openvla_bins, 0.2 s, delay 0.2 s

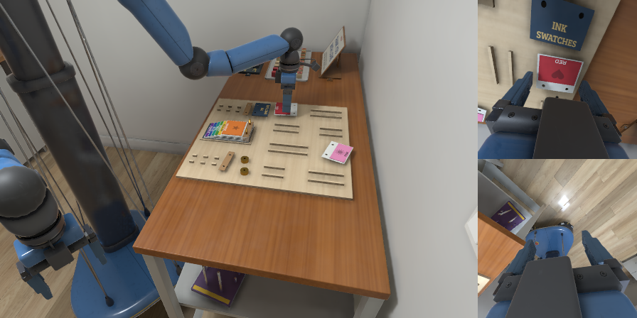R -317 219 599, 5 77 64, -75 45 -48, 94. L 177 -210 1139, 4 77 64, 17 -64 75, 94. Base. Camera 626, -5 -77 -64

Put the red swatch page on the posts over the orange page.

128 128 128 128 128 128 255 128 128 129 128 128 128 255 128 128 128
